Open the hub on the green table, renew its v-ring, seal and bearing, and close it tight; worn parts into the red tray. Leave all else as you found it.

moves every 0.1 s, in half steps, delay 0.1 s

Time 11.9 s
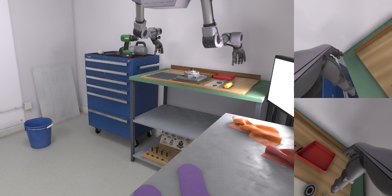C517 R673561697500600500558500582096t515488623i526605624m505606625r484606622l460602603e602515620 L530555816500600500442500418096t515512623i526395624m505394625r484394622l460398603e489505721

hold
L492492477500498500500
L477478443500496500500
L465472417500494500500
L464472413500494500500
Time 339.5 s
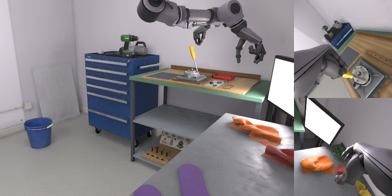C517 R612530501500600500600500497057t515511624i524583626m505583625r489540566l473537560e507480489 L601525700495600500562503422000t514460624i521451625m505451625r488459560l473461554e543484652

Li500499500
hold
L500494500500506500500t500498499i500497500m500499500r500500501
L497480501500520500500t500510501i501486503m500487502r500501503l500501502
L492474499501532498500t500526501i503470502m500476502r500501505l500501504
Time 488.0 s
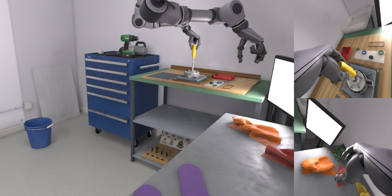C517 R614530503500600500600500499052t515513625i524580625m505580625r489540566l473538559e509480489 L591533696502600501405502468020t514472624i522437625m505437625r488457556l472460551e488487668

L501504498502376501500
L501504498502376501500
L501504498504374502500t507463483i498523490m500518490
L501504498503374503500
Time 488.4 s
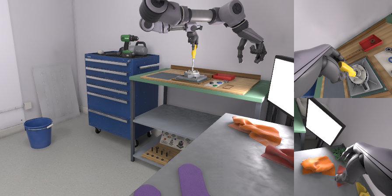C517 R614530503500600500600500499052t515513625i524580625m505580625r489540566l473538559e509480489 L591533696500600502465502406020t514472624i522437625m505437625r488457556l472460551e505492647

L500504500501378503500
L500504500501382503500
L498502499501422503500
L498502499501466503500
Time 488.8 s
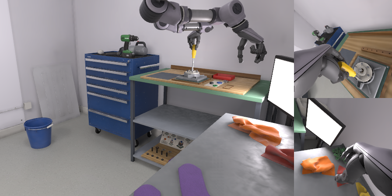C517 R614530503500600500600500499052t515513625i524580625m505580625r489540566l473538559e509480489 L591533696498600502551502414020t515472624i522437625m505437625r488457556l472460551e528489646

hold
hold
L500498500
L500494500
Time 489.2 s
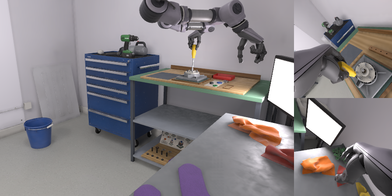C517 R614530503500600500600500499052t515513625i524580625m505580625r489540566l473538559e509480489 L591533696497600501563503422020t516472624i522437625m505437625r488457556l472460551e532488647

L500492500
L502490501500508500500
L507494499500550500500
L511498496500594500500
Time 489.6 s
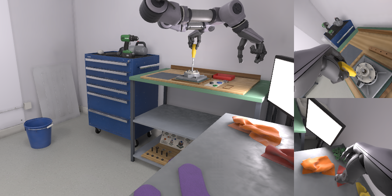C517 R614530503500600500600500499052t515513625i524580625m505580625r489540566l473538559e509480489 L591532696497600501561503421020t516472624i522437625m505437625r488457556l472460551e532488647

L511502494500618500500
L514500498501620498500
L515498500501622498500
L513498500501622498500t504462484m500517492
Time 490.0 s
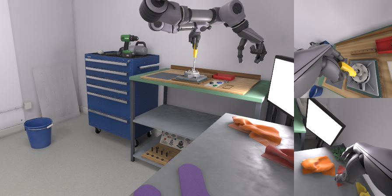C517 R614530503500600500600500499052t515513625i524580625m505580625r489540566l473538559e509480489 L594532696498600503489503401020t516472624i522437625m505437625r488457556l472460551e515492644

L514498502501624498500
L514498504499622497500
L513498506497622497500
L512498508497624497500
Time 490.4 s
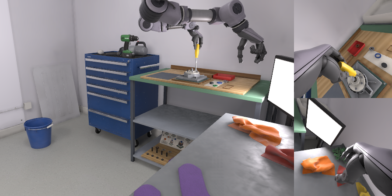C517 R614530503500600500600500499052t515513625i524580625m505580625r489540566l473538559e509480489 L597532696500600504416502446020t515472624i522437625m505437625r488457556l472460551e499491658

L511496509498620499500
L510496511498618499500
L510496511496618498500
L509496513496620498500
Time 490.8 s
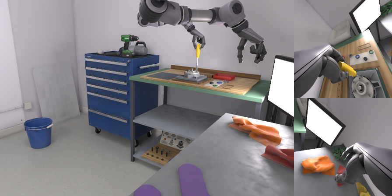C517 R614530503500600500600500499052t515513625i524580625m505580625r489540566l473538559e509480489 L599533697502600502405501531020t515472624i522437625m505437625r488457556l472460551e498481684

L509494515496624500500
L509494515496624500500
L507498510497622501500
L504500502497618501500
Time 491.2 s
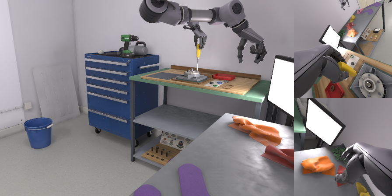C517 R614530503500600500600500499052t515513625i524580625m505580625r489540566l473538559e509480489 L601533701503600499463502593020t515472624i522437625m505437625r488457556l472460550e522475691

L502496496497578501500
L500496496499532502500
hold
hold
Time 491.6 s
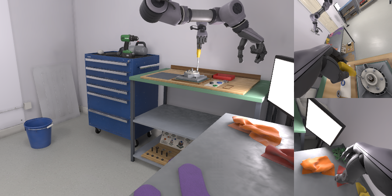C517 R614530503500600500600500499052t515513625i524580625m505580625r489540566l473538559e509480489 L601532700502600496520503598020t515472624i522437625m505437625r488457556l472460550e542471684

hold
hold
L503502499
L506504496503500499500
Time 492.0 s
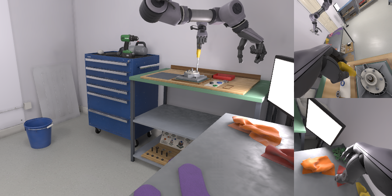C517 R614530503500600500600500499052t515513625i524580625m505580625r489540566l473538559e509480489 L601533700501600496520503598020t515472624i522437625m505437625r488457556l472460550e543471684

L504506495
L501506498
L500504500
hold
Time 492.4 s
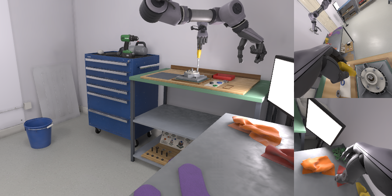C517 R614530503500600500600500499052t515513625i524580625m505580625r489540566l473538559e509480489 L602533700502600498520502598020t515472624i522437625m505437625r488457556l472460550e543471683

hold
hold
L498504499500450500500
L498504499501400498500
L493504501500378500500
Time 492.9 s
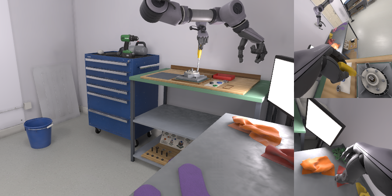C517 R615530503500600500600500499052t515513625i524580625m505580625r489540566l473538559e509480489 L603533700502600499497501600020t514472624i522437625m505437625r488457556l472460551e539472685

L497504497498376499500
L500504496499380497500
L497504497499380497500
L497504497499376497500
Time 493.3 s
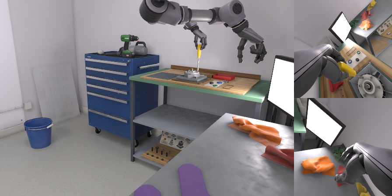C517 R614530503500600500600500499052t515513625i524580625m505580625r489540566l473538559e509480489 L602533700502600502421500561020t514472624i522437625m505437625r488457556l472460550e511478689

L499504497499376497500
L502504496502378496500
L501504498501376498500t508462483i498523490
L501504498503374499500
